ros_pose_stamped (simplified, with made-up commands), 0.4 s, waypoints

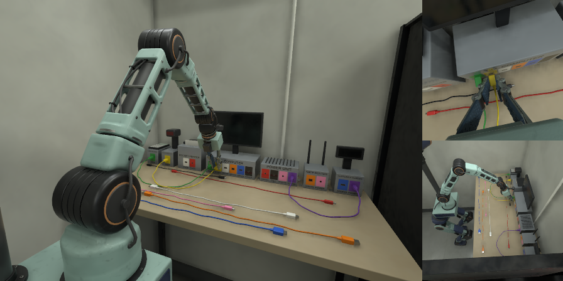R 676 21 59, 49 -1 -87, -1 -100 0, 17. Base. Camera -217 -316 363, 91 37 -19, 38 -92 2
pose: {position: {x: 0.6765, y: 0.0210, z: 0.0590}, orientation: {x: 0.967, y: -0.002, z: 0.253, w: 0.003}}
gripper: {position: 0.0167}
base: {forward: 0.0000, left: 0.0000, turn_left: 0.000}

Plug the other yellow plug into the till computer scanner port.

pose: {position: {x: 0.6947, y: 0.0213, z: 0.0611}, orientation: {x: 0.963, y: -0.002, z: 0.269, w: 0.004}}
gripper: {position: 0.0000}
base: {forward: -0.0001, left: 0.0000, turn_left: 0.000}
